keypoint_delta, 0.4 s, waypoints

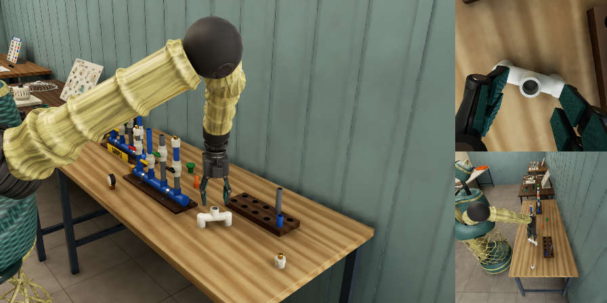R -26 615 1152, 0 100 1, 99 0 16, 60. Base. Camera 720, 1 36 93, 100 -3 0

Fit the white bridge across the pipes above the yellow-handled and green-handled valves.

R498541501517500501486500497 B500500500
